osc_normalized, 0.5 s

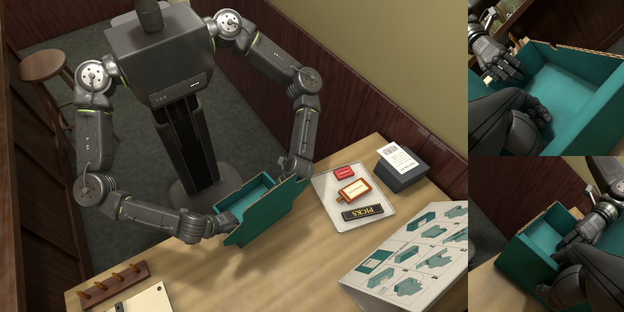R 491 -59 891, 0 0 -100, -13 99 0, 3, tips 14 36 102, 22 51 104, 4 52 105, -10 52 102, -23 53 91. L 490 104 866, 0 0 -100, -1 100 0, 27, tips 12 -20 104, 18 -60 105, 3 -59 105, -10 -59 102, -23 -61 92. Base. Camera 887 -135 1818, -55 20 -81, 47 88 -10

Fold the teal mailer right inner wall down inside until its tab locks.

[0.127, -0.154, -0.020, 0.013, 0.005, -0.215, 1.00, 0.006, 0.001, -0.004, 0.000, 0.000, 0.000, 0.000, 0.000, 0.000, 0.000, 0.000, 0.000, 0.006, 0.004, 0.004, 0.207, -0.177, -0.003, 0.000, 0.005, -0.202, 0.25, 0.000, 0.000, 0.000, -0.009, 0.004, 0.002, 0.000, 0.000, 0.000, 0.000, 0.000, 0.000, 0.000, 0.000, 0.000, 0.000, 0.000, 0.000]
